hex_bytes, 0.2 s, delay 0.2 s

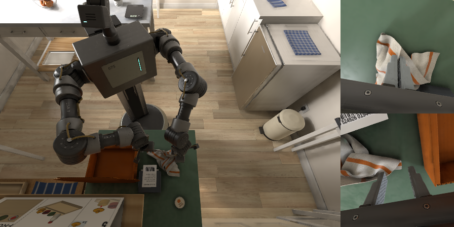R -140 922 224, 3 100 0, -100 3 4, 40. L 51 913 196, -1 100 1, -3 1 -100, 2. Base. Camera 994, 0 89 46, 100 0 0

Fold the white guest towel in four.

800800800800800800A2C800800800800800800FFC800800800
